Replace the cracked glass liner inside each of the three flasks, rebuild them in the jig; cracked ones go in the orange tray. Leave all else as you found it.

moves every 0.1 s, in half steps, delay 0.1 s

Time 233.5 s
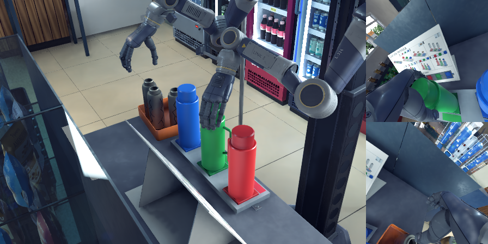C534 R458638544500600500410500457078t515500624i521593625m504593625r488594621l473592608e530631595 L514661492500600500551500586076t515498624i521408625m504408625r487407622l472406608e579628457

L504500498500500500500t500495500i500499500m500505500r500505500l500504501
Lt500499500i500502500m499500500r500505500l500504501
L503500500500506500500t500478499i499514500m500506499l500502500
L504500501500526500500t502457493i499524499m500512499r500502500
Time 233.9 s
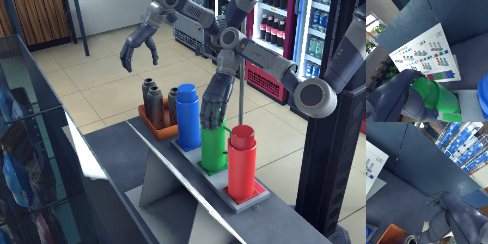C534 R458638543500600500410500457078t515500624i521593625m504593625r488594621l473592608e531631595 L514661492500600500551500586072t516496624i521408625m504410625r487414622l473415610e578628458

L504500498500550500500t503445485i499531497m501516498e525502459
L504500498500574500500
L504500498500592500500t503447483i499533496m501519497r500502500l499498499e556502429
L504500498500602500500l499498499
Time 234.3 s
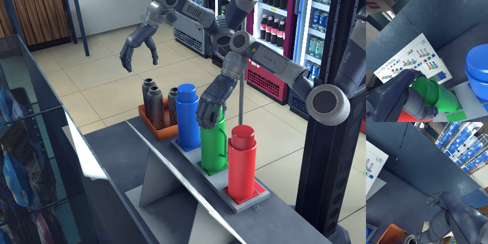C534 R458638544500600500410500457078t515500624i521593625m504593625r488594621l473592608e531631595 L514661492501600500583500556068t516492625i521408625m504410625r488415622l473416611e584629450

L503500500502604501500i499534496l499498498e549482425
L503500500502602501500
L503500500500600500500
L503502500500596500500e499442440
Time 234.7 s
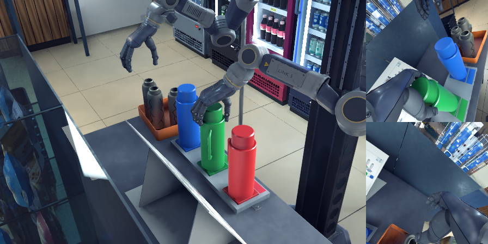C534 R458638543500600500410500457078t515500624i521593625m504593625r488594621l473592608e531631595 L514662492501600500598499481068t516491625i522408625m504409625r487416622l472416609e594626434

L504502501502592501500
L504502501501588498500
L503502500501588498500m501520497r500508499
L502502501501590498500
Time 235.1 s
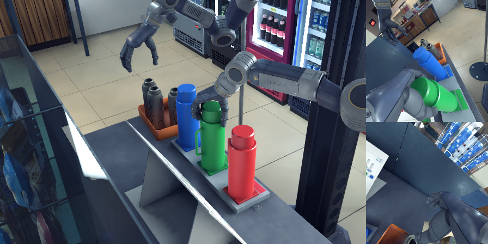C534 R458638543500600500410500457078t515500624i521593625m504593625r488594621l473592608e531631595 L514662492500600499564499423068t515491625i522408625m504409625r487416622l472415609e592613424

L503500502501594498500
L503500502500598500500r501500500
L503502502502602501500
L505502504501604498500e416462565
